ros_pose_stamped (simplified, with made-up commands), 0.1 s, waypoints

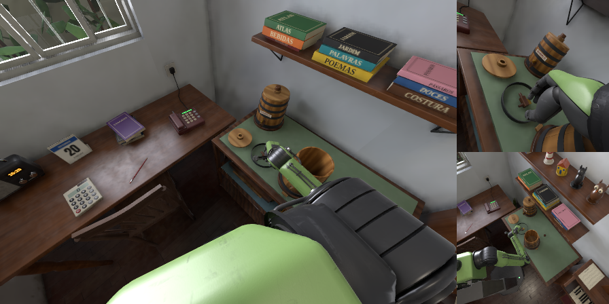R 406 -370 915, 7 -5 -100, 81 -58 8, 24, tips 15 27 124, 24 66 126, 7 66 125, -10 40 66. Base. Camera 114 -29 1583, 50 -22 -84, -41 -91 0
pose: {position: {x: 0.4061, y: -0.3702, z: 0.9151}, orientation: {x: 0.889, y: 0.456, z: 0.019, w: 0.037}}
gripper: {position: 0.0239}
thumb: {thumb_x: 0.0146, thumb_y: 0.0274, thumb_z: 0.1244}
index: {index_x: 0.0236, index_y: 0.0663, index_z: 0.1257}
middle: {middle_x: 0.0067, middle_y: 0.0664, middle_z: 0.1253}
ring: {ring_x: -0.0099, ring_y: 0.0401, ring_z: 0.0656}
base: {forward: 0.0000, left: 0.0000, turn_left: 0.000}

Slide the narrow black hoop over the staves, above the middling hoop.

pose: {position: {x: 0.4065, y: -0.3700, z: 0.8835}, orientation: {x: 0.887, y: 0.459, z: 0.023, w: 0.041}}
thumb: {thumb_x: 0.0145, thumb_y: 0.0273, thumb_z: 0.1244}
index: {index_x: 0.0236, index_y: 0.0667, index_z: 0.1257}
ring: {ring_x: -0.0099, ring_y: 0.0401, ring_z: 0.0657}
